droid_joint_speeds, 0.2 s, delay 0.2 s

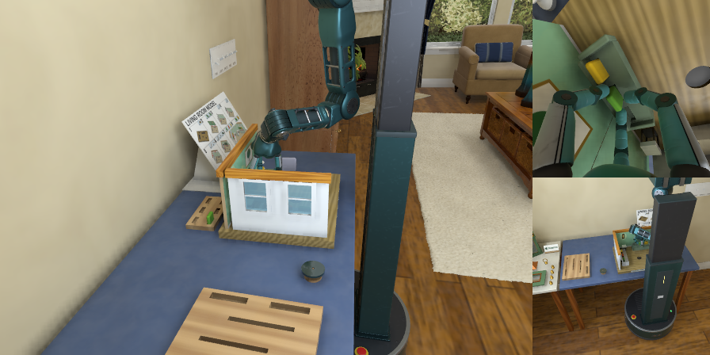R joints -50 -17 114 -52 -105 -79, 283 61 89, 19 -12 -98, -48 85 -20, 31, tips 0 -29 152, 11 7 147, -25 14 152. Torso joints 788. Base. Camera -2 1139 631, 22 -87 -44, -97 -22 -5

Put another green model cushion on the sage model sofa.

[0.00, 0.00, 0.00, 0.00, 0.00, 0.00, 0.69, 0.000, 0.006, -0.003, 0.010, 0.006, 0.003, -0.009, 0.005, 0.002, 0.000, 0.000, 0.000, 0.00]
